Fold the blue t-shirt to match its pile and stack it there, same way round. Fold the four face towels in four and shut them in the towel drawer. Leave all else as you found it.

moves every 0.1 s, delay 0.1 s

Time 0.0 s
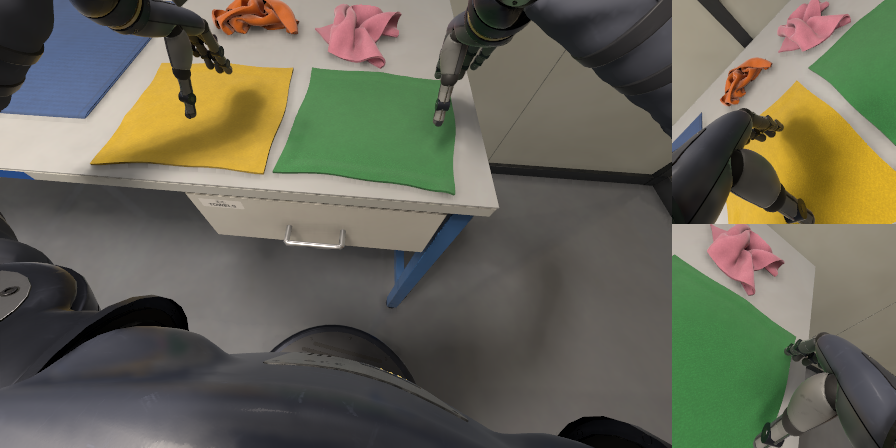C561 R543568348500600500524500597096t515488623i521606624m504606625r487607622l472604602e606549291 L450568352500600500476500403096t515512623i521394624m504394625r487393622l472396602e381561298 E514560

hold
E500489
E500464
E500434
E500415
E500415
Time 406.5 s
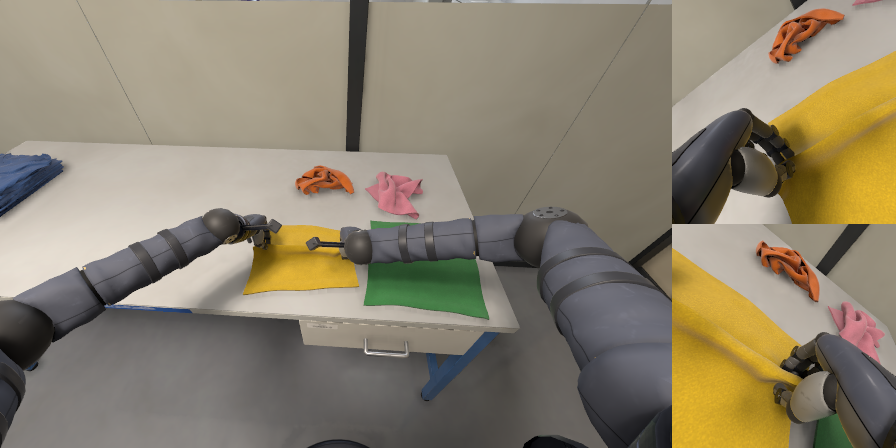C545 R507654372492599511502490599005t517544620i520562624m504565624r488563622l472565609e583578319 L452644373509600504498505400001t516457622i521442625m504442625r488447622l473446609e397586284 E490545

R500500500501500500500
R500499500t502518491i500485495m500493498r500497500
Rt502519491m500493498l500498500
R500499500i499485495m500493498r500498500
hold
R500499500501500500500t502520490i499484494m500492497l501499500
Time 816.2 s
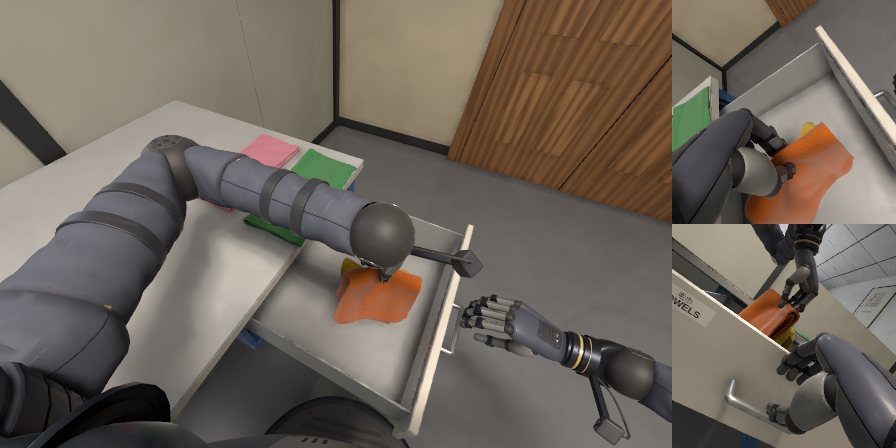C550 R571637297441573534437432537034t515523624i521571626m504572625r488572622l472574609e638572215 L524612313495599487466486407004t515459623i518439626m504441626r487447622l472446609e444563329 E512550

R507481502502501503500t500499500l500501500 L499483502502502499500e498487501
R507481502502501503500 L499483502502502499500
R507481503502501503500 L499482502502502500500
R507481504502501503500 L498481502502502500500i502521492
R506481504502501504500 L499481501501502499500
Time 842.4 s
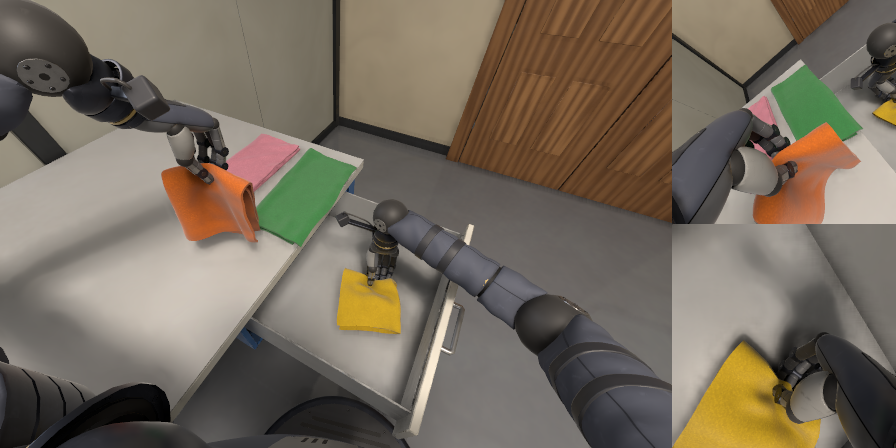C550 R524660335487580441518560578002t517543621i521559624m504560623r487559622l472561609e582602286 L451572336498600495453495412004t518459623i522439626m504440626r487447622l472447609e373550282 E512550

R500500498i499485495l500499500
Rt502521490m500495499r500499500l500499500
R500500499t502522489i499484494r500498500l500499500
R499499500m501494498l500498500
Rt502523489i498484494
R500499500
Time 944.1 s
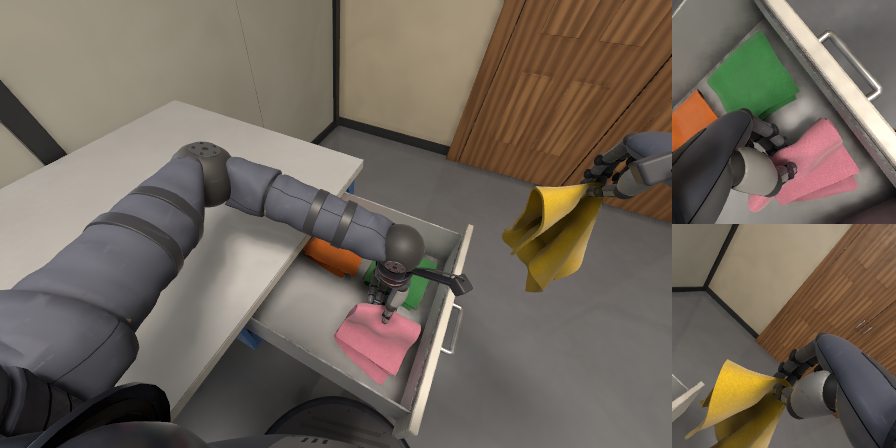C550 R598570325507594533521466592000t516545622i521560626m504560625r487553621l472555609e640549225 L528641305475585454460448425005t517459623i522439626m504440625r487445622l473443609e453566329 E512550

L500496500499500501500
L500493499498500502500
L500491499497501503500e504492501
L499489498497501504500
L499488498496501504500
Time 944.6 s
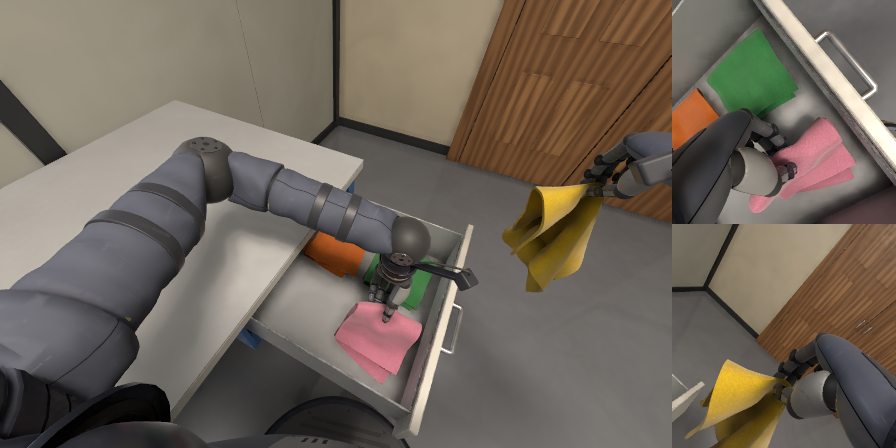C550 R598570325507594533521466592000t516545622i521560626m504560625r487553621l472555609e640549225 L528637304472582451461443427005t517459623i522439626m504440625r487445622l473443609e454564329 E512550

L499487497495502505500
L498487496495502505500t502472486i498519493l500501500
L497488495495502506500
L497489494494502506500
L497490493493502506500i499519492r500501500
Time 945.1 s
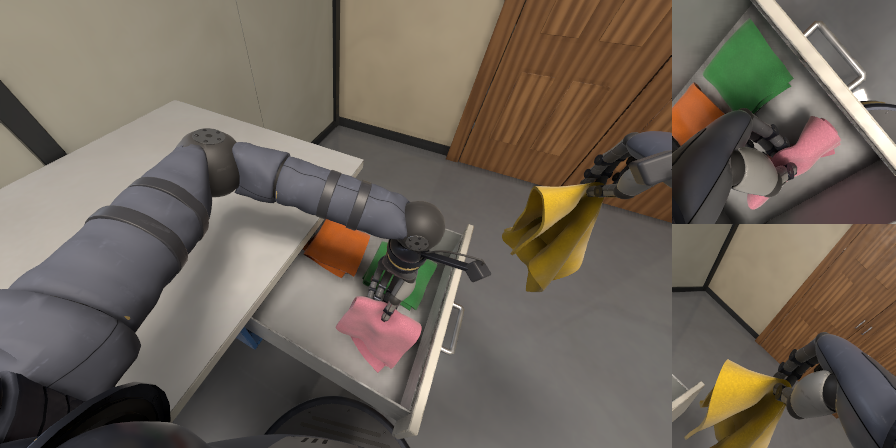C550 R598570325507594533521466592000t516545622i521560626m504560625r487553621l472555609e640549225 L526630302462574445465433434005t516460623i521440626m504441624r487445622l473444609e457561329 E512550

L496491492493502506500
L496491491494502505500
L496492491494502505500i498519493
L496494491494502505500
L496496492495501504500
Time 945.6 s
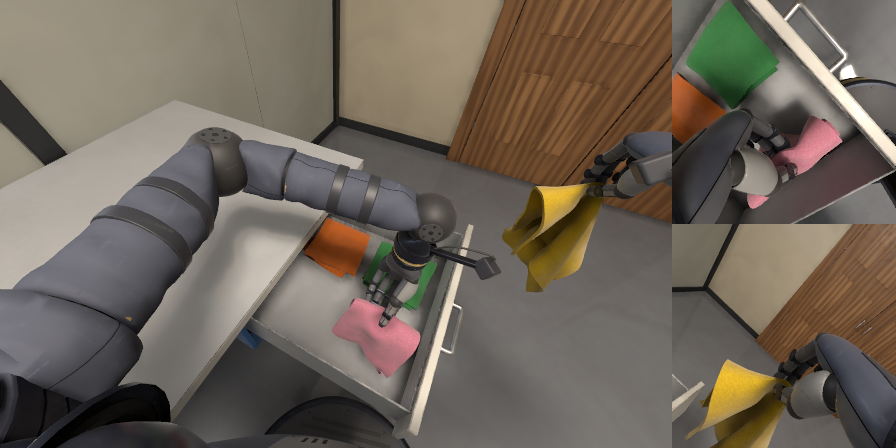C550 R598570325507594533521466592000t516545622i521560626m504560625r487553621l472555609e640549225 L524625297453563438470423444005t517460623i522440626m504441624r487445622l473444609e460561329 E512550

L497498494496501503500m500508497
L498499496t503470485
L499499498499500501500r500501500
Li499519492l500501500
hold
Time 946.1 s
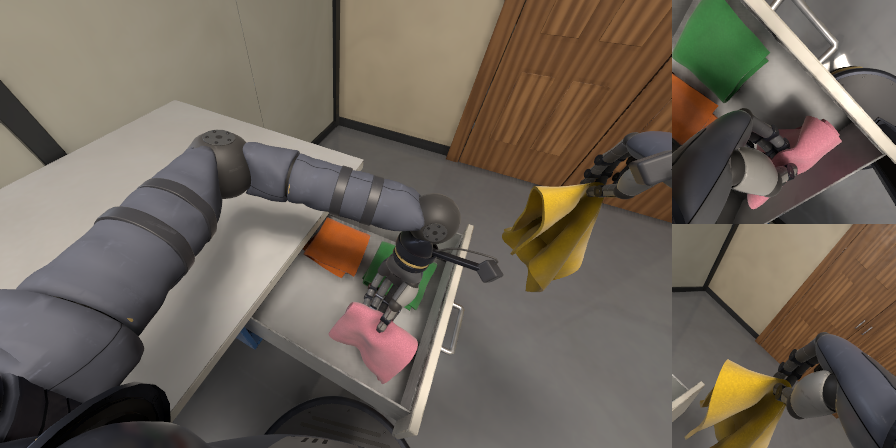C550 R598570325507594533521466592000t516545622i521560626m504560625r487553621l472555609e640549225 L523624294450558436472419448005t516461624i521441626m503442624r487446622l473444609e461561328 E512550

hold
hold
hold
hold
L499501499
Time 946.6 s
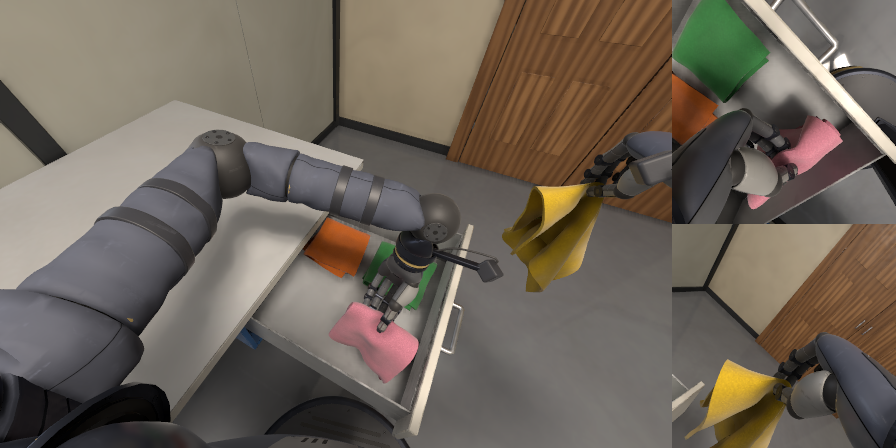C550 R598570325507594533521466592000t516545622i521560626m504560625r487553621l472555609e640549225 L523624295450558436472419448005t517461624i522441626m503441624r487446622l473445609e461561328 E512550

L499503499499500501500
L498506498
L499507498499500501500
L499509498498500501500
L499511498
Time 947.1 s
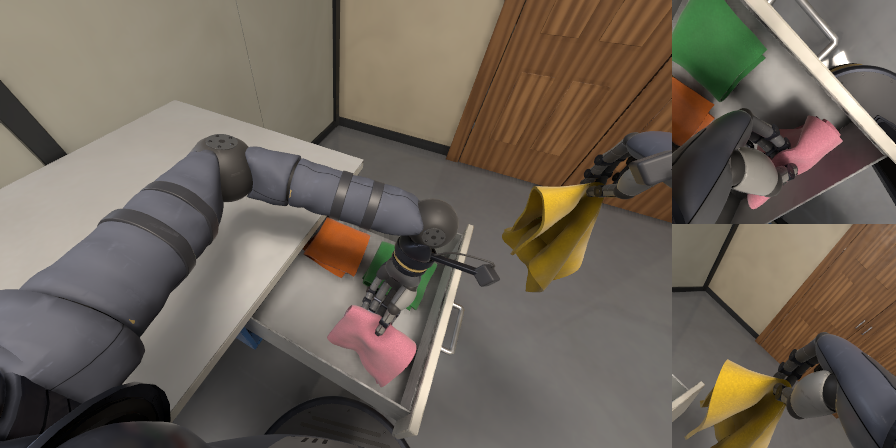C550 R598570325507594533521466592000t516545622i521560626m504560625r487553621l472555609e640549225 L522626294450557435473418449005t517461624i522441626m503441624r487446622l473445609e461563328 E512550

L499512499
L500511501e502504499
L502511503e503503499
L503510505500500499500e502503499
L503508507501499499500
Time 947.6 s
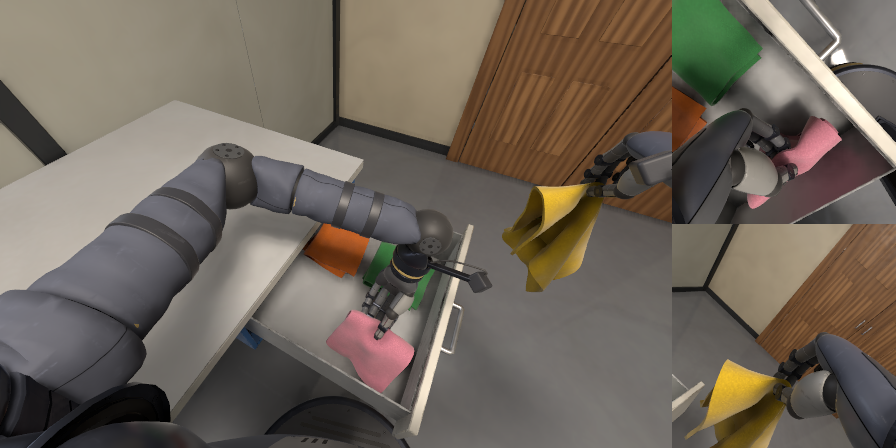C550 R598570325507594533521466592000t516545622i521560626m504560625r487553621l472555609e640549225 L523633294449556434473417450005t517461624i522441626m503441624r487446622l473445609e462566327 E512550

L503508507501499499500
L504508507501499499500
L504508507502499498500
L503508508
L503508507502500498500
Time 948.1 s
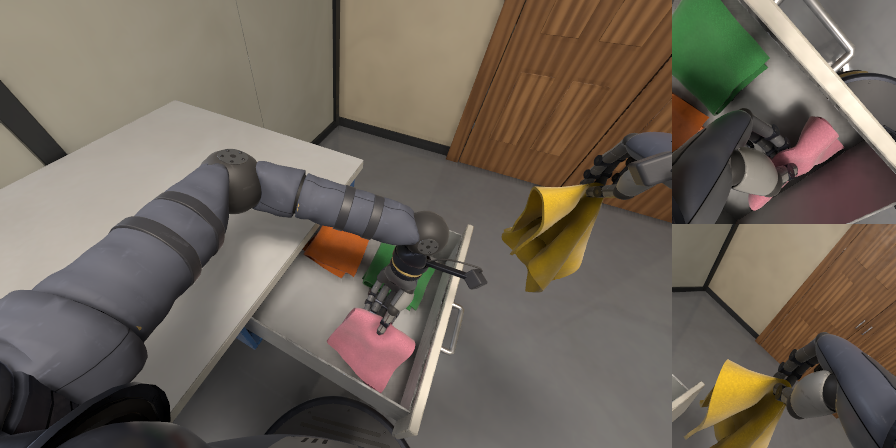C550 R598570325507594533521466592000t516545622i521560626m504560625r487553621l472555609e640549225 L525638298452559435472419448005t517461624i522441626m503441624r487446622l473445609e463568327 E512550

L504508507502499498500
L504508507502499498500
L503507507503499498500
L503507507503499498500
L503506506503499498500
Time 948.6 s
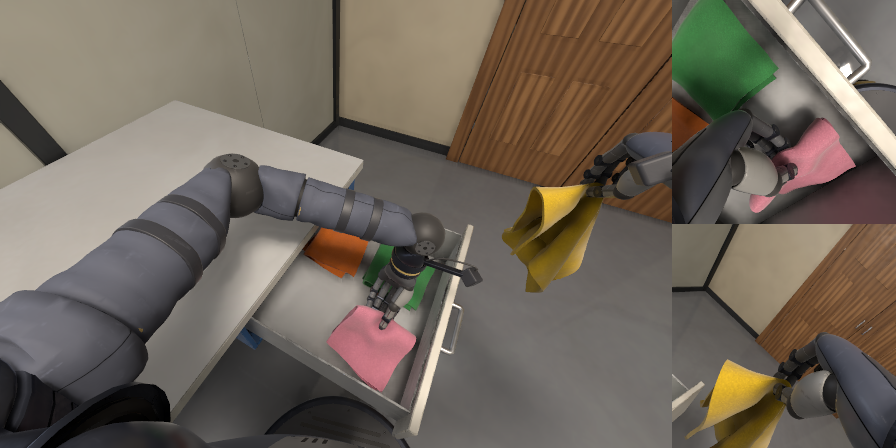C550 R598570325507594533521466592000t516545622i521560626m504560625r487553621l472555609e640549225 L527642302455563437470423444005t517461624i522441626m503441625r487446622l473445609e463570327 E512550

L502505505503499498500
L502504504502500498500
L501503502501500499500
hold
L500500500
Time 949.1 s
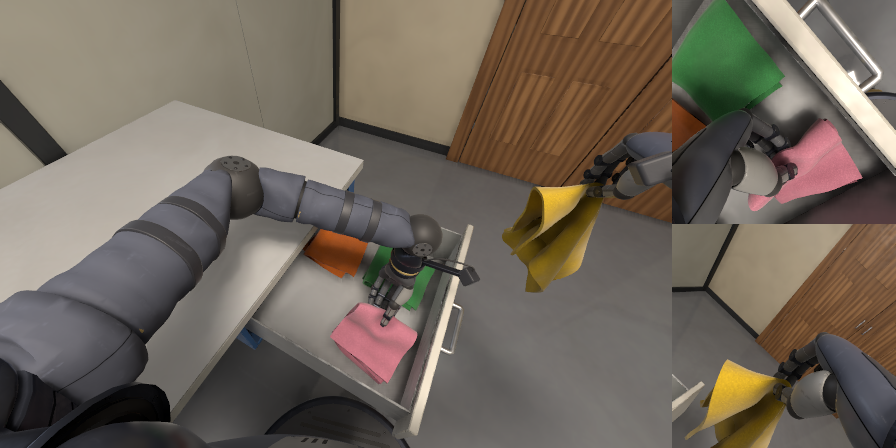C550 R598570325507594533521466592000t516545622i521560626m504560625r487553621l472555609e640549225 L528645305457567439469426441005t517460624i522441626m503441625r487446622l473445609e463571326 E512550

hold
hold
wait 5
L499498499501500499500
L499495498
L498492498502500499500
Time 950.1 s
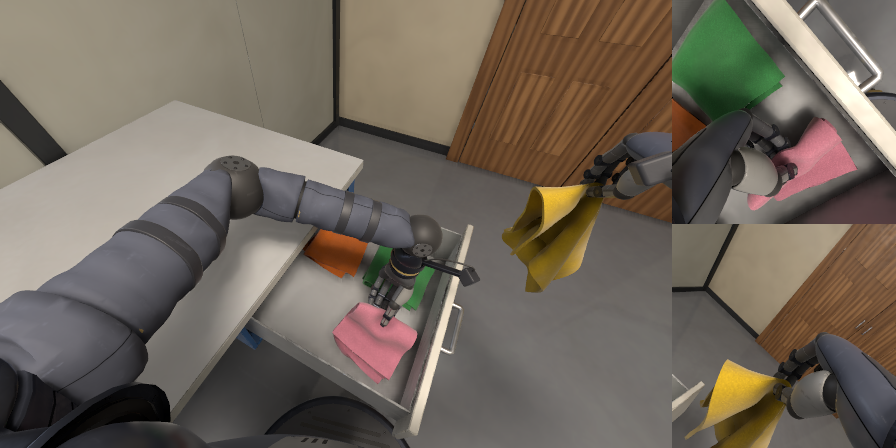C550 R598570325507594533521466592000t516545622i521560626m504560625r487553621l472555609e640549225 L528644304458567439468426441005t517460624i522441626m503441625r487446622l473445609e463570326 E512550

L498489496503500499500
L497486494503500499500m501508497
L496485493504501499500
L496484492505501498500
L496484492505501498500e496485503
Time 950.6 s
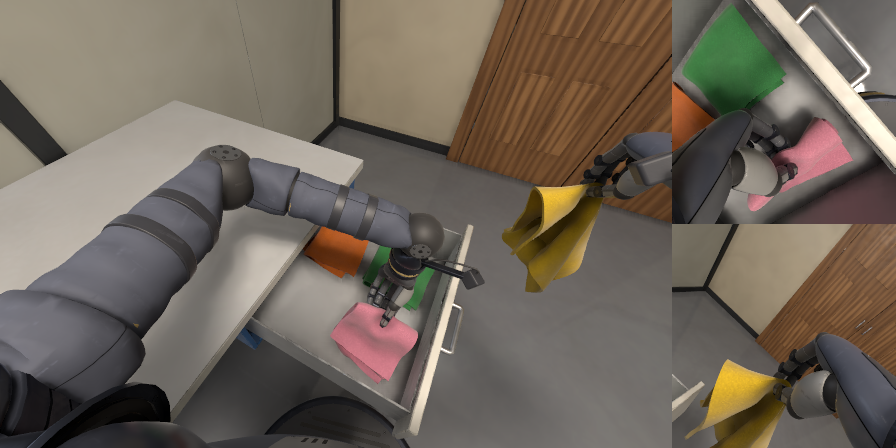C550 R598570325507594533521466592000t516545622i521560626m504560625r487553621l472555609e640549225 L527638302459571444466430437005t517460624i522440626m504441625r487446622l473445609e460566328 E512550

L495484491505501498500
L495485490505501499500
L495486490505501499500
L495486489505501498500
L494486489506501498500r500501499
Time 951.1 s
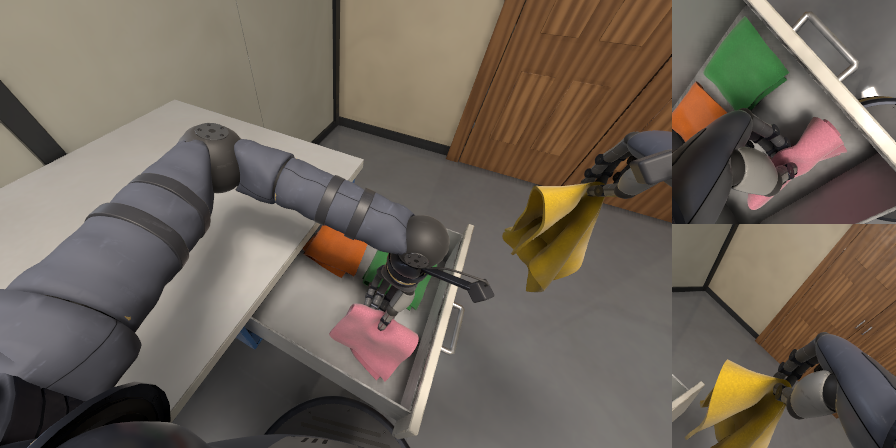C550 R598570325507594533521466592000t516545622i521560626m504560625r487553621l472555609e640549225 L524630297460578452463438431005t517460623i522440626m504441625r487446622l473445609e459559329 E512550

L494486489506501499500
L494486489506501499500
L494488488507501499500
L494489487507501498500
L493491485506501498500
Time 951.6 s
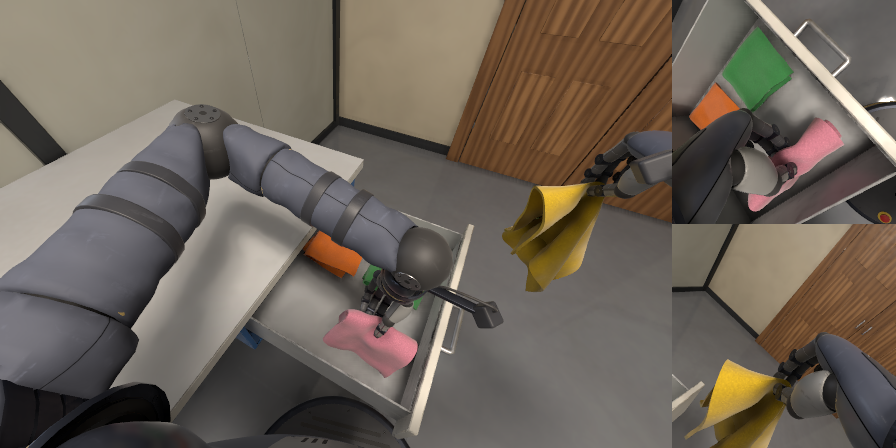C550 R598570325507594533521466592000t516545622i521560626m504560625r487553621l472555609e640549225 L521623292462585463460449424004t517460623i522440626m504441625r487446621l473445609e459552329 E512550

L491494485506501498500
L491497485506500497500
L492500487505500497500
L492501490504500498500e505495499
L493502493
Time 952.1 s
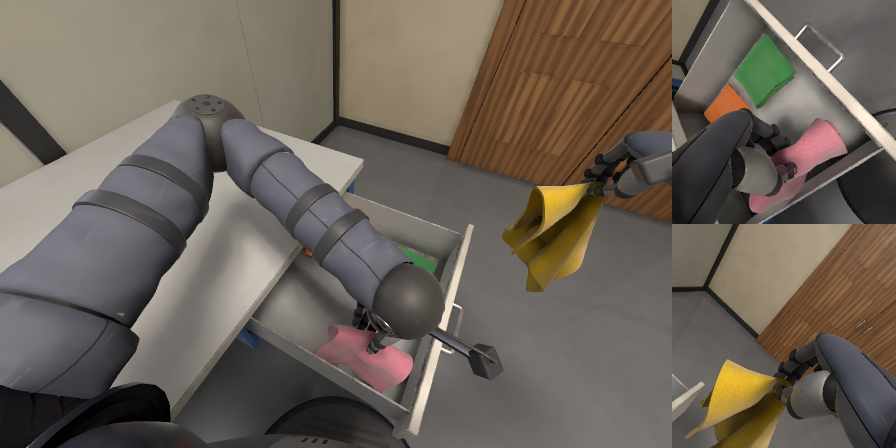C550 R598570325507594533521466592000t516545622i521560626m504560625r487553621l472555609e640549225 L517620284467590473457460419004t517459623i522439626m504440625r487446621l473445609e462550329 E512550

L496501495501500500500
L498501497501500500500
hold
hold
hold
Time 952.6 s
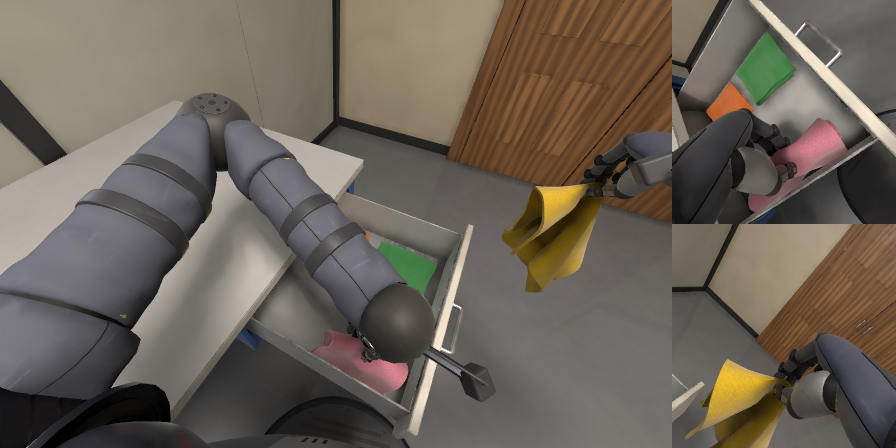C550 R598570325507594533521466592000t516545622i521560626m504560625r487553621l472555609e640549225 L515621282467591476456463418004t517459623i522439626m504440626r487446621l473445609e463549328 E512550

hold
hold
hold
hold
hold
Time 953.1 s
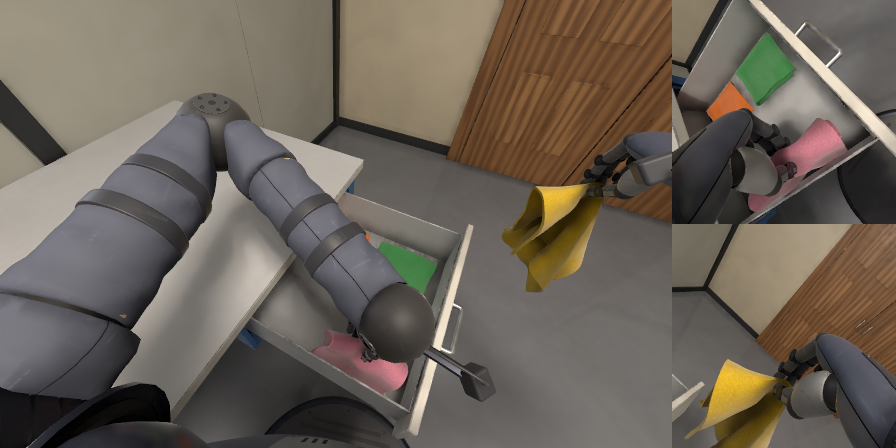C550 R598570325507594533521466592000t516545622i521560626m504560625r487553621l472555609e640549225 L515621282467591476456463418004t517459623i522439626m504440626r487446621l473445609e463549328 E512550

hold
hold
L500501500
L499504500
L499507500
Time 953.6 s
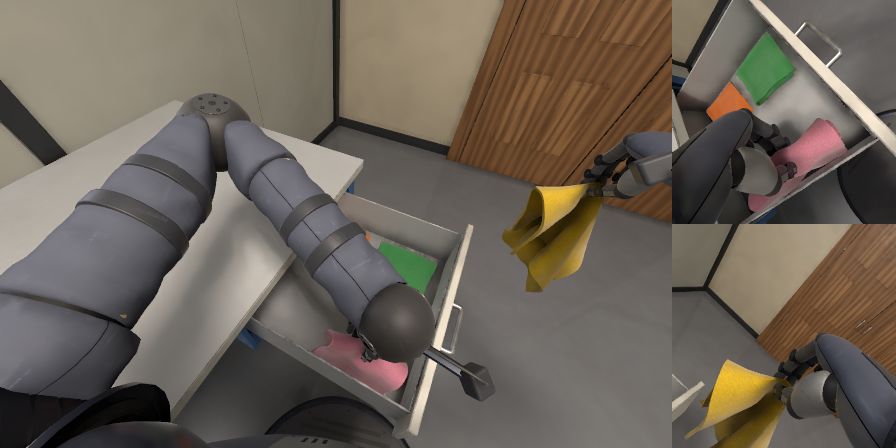C550 R598570325507594533521466592000t516545622i521560626m504560625r487553621l472555609e640549225 L515622282467591476456463418004t517459623i522439626m504440626r487446621l473445609e463549328 E512550

L499508500
L499510500
L500512502
L502510506
L504507509499500500500
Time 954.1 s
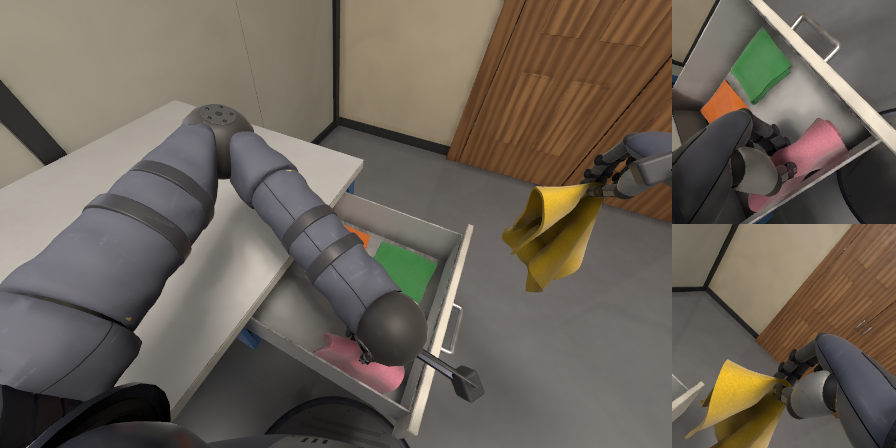C550 R598570325507594533521466592000t516545622i521560626m504560625r487553621l472555609e640549225 L515627283467591476456462418004t517459623i522439626m504440626r487446621l473445609e463552328 E512550

L506505511
L506504511
L506502511499500500500
L506501512
L507500512
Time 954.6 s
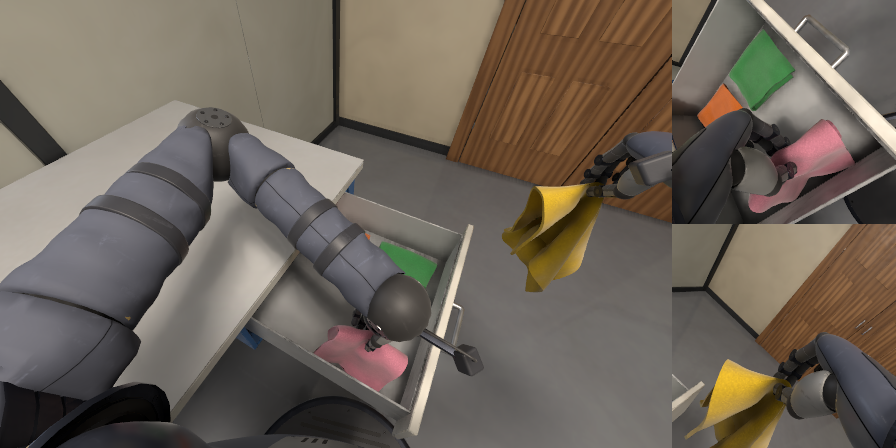C550 R598570325507594533521466592000t516545622i521560626m504560625r487553621l472555609e640549225 L518629289467591474456461419004t517459623i522439626m504440626r487446621l473445609e461554329 E512550

L506500512500500501500
L506500512
L506500511
L506500512
L506500512499500500500
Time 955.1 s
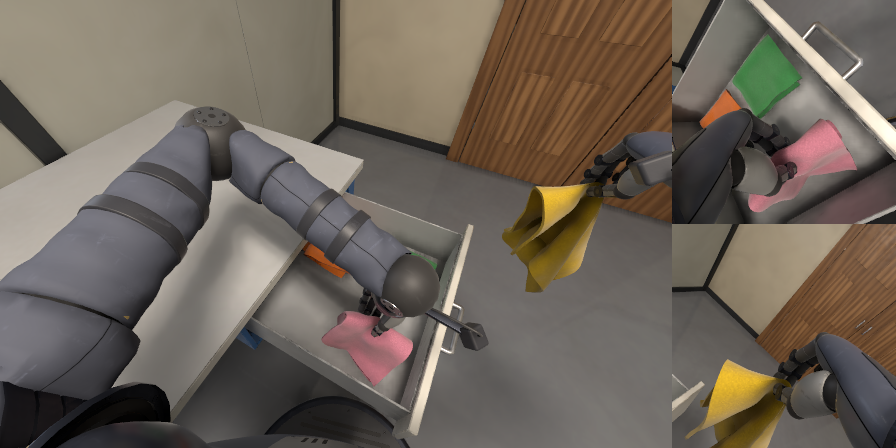C550 R598570325507594533521466592000t516545622i521560626m504560625r487553621l472555609e640549225 L521630295466590474457460419004t517459623i522439626m504440626r487446621l473445609e460553329 E512550

L507500512
L507501512
L507501511500499499500e501498500
L506501511e501497500
L506501511499500500500
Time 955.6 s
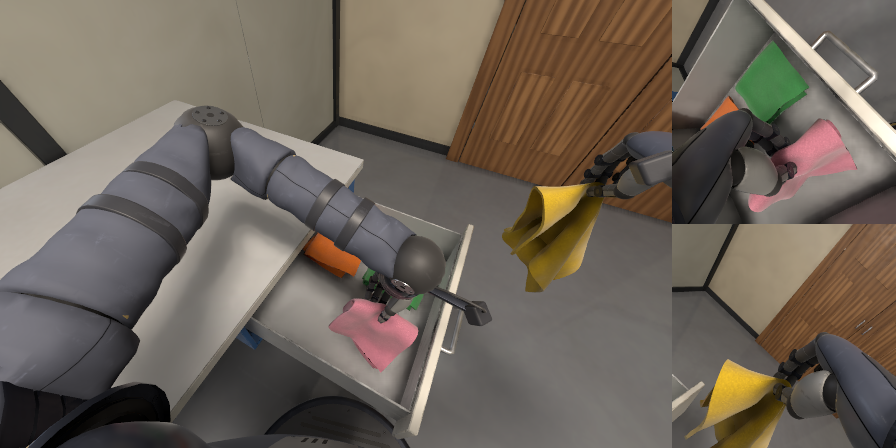C550 R598570325507594533521466592000t516545622i521560626m504560625r487553621l472555609e640549225 L525630302467590472457459419004t517459623i522439626m504440626r487446621l473445609e460553329 E512550

L507501511499500500500
L507502512
L507502512499499499500
L506503511
L505505510
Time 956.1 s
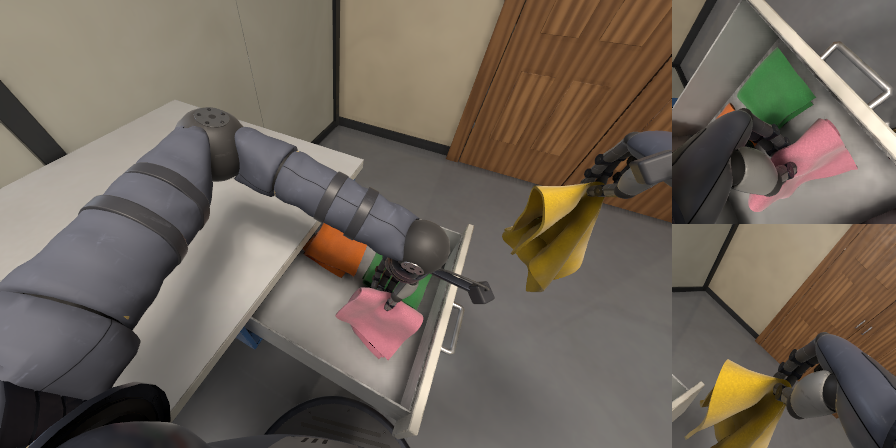C550 R598570325507594533521466592000t516545622i521560626m504560625r487553621l472555609e640549225 L529631308467590470457458420004t517459623i522439626m504440625r487446621l473445609e460554329 E512550

L505507510499500499500
L506507510
L506507509499499499500
L505508509
L505509509499499499500
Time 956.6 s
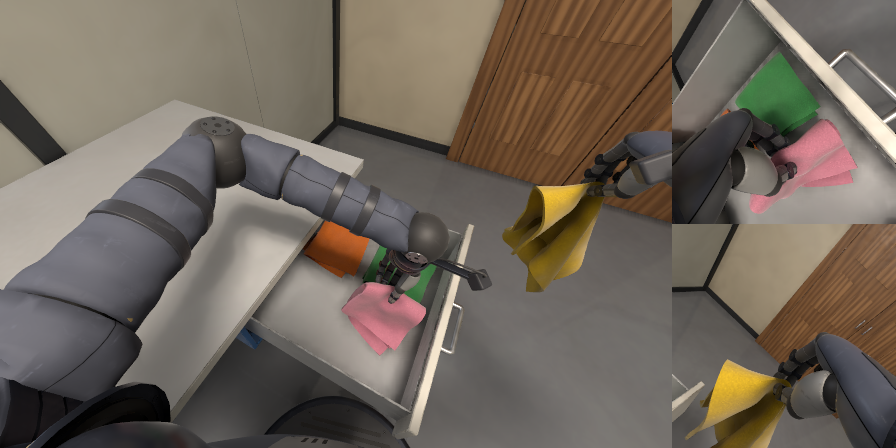C550 R598570325507594533521466592000t516545622i521560626m504560625r487553621l472555609e640549225 L532635314468589468458457420004t517459623i522440626m504440625r487446621l473445609e461557329 E512550

L505509508
L505509508499500499500
L505509508499499499500
L504510508499499498500
L504510507499499498500
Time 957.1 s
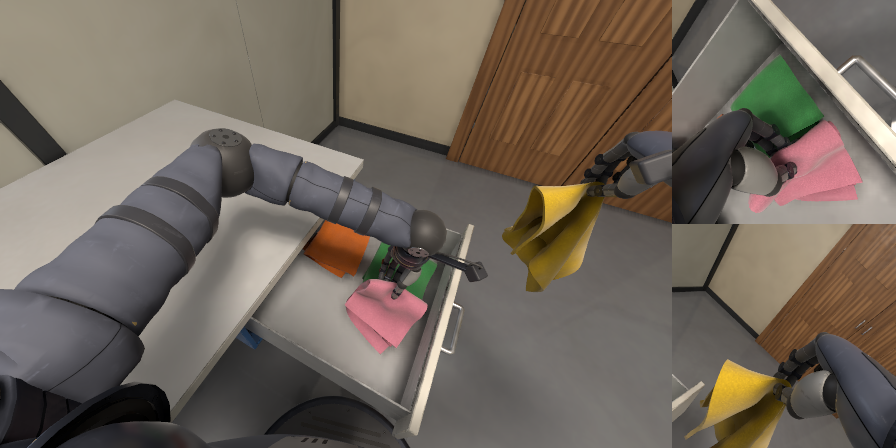C550 R598570325507594533521466592000t516545622i521560626m504560625r487553621l472555609e640549225 L535640318470589466458456421004t517459623i522440626m504440625r487446621l473445609e462561328 E512550

L503509506499499499500
L503507504499499499500
L502506503
L501504502e500499500
L500502501500500499500
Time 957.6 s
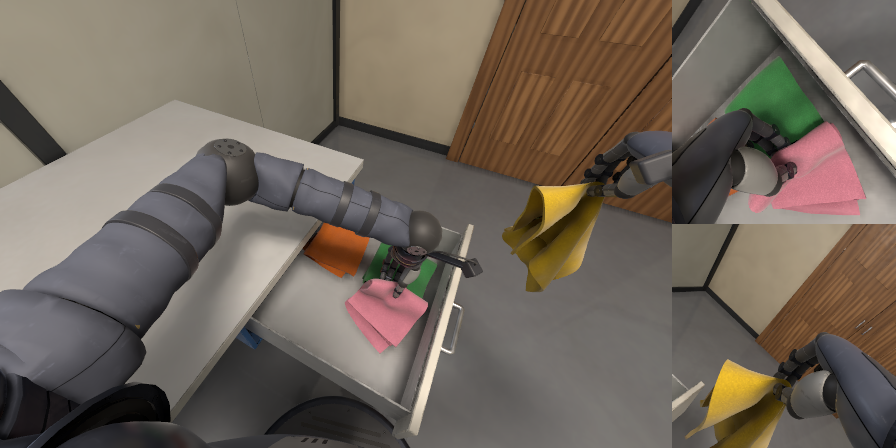C550 R598570325507594533521466592000t516545622i521560626m504560625r487553621l472555609e640549225 L537644321472589464458455421004t517459623i522440626m504440625r487446621l473445609e463564328 E512550

hold
hold
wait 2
L500500501499501500500
L501500502499503500500
L501500503499504500500
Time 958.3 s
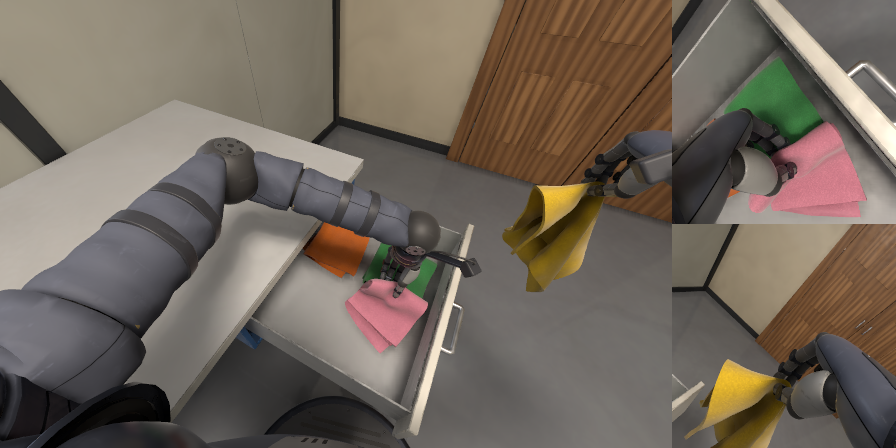C550 R598569325507594533521466592000t516545622i521560626m504560625r487553621l472555609e640549225 L537645321473589464457455422004t517459623i522440626m504440625r487447621l473445609e462564328 E512550

L502500503498505500500
L502501505498507500500
L503502506498508499500
L504503506497508499500
L504504506497508500500
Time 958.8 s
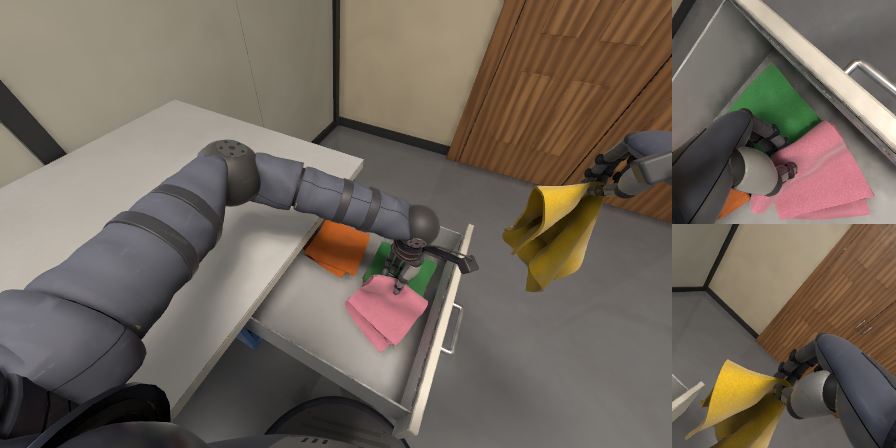C550 R598569325507594533521466592000t516545622i521560626m504560625r487553621l472555609e640549225 L538645323469588464449453428004t517459623i522440626m504441625r487447621l473445609e463565328 E512550

L505505506498508500500
L505506506497508500500
L504507505497507500500
L504508504498505500500
L503507503499504501500
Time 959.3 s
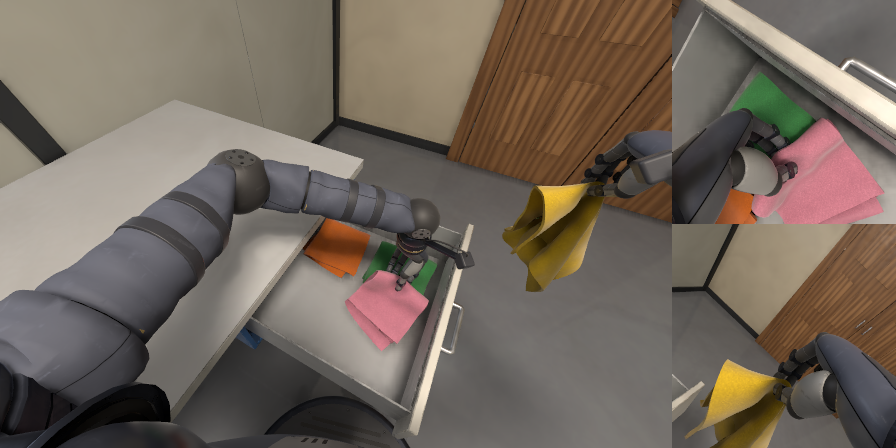C550 R598570325507594533521466592000t516545622i521560626m504560625r487553621l472555609e640549225 L540648327464586464439449440004t518459623i522440626m504441625r487447621l473445609e466568326 E512550

L502506501500503501500
L501505500
L501504501
hold
hold
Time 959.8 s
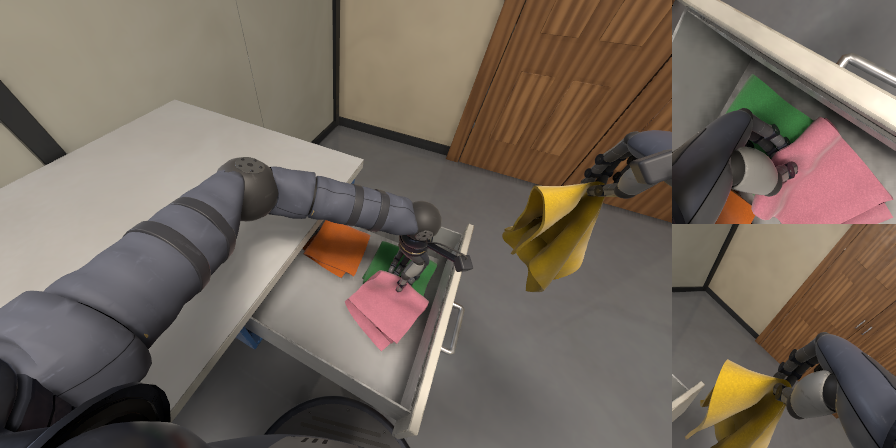C550 R598569325507594533521466592000t516545622i521560626m504560625r487553621l472555609e640549225 L541651328461585465437448443004t518459623i522440626m504441625r487447621l473445609e468570325 E512550

hold
hold
L500500500499500500500
hold
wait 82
L500501501502500498500t501471486
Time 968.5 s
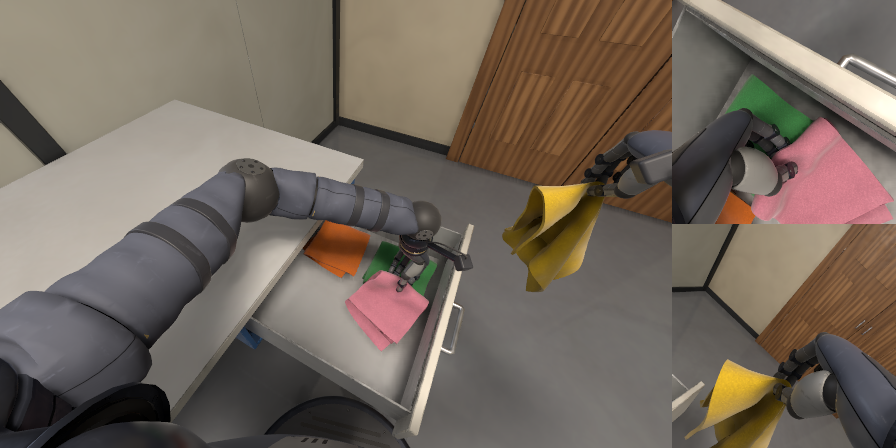C550 R598569325507594533521466592000t516545622i521560626m504560625r487553621l472555609e640549225 L541652328461585464437447443004t518459623i522440626m504441625r487447621l473445609e468571325 E512550

L501502501504500496500t500479491i498516494m500506497r500499500l500498500
L502502502504501496500t498494498i498508498m500502499r500495500l500495500e496497501
L502502502504500496500t497507501i499501499m500499500r500492500l500494500
L502502501504500495500t497510501i499499499m501497500r500492500l500493500
L502502501504500495500i500500499m501498500r500496500
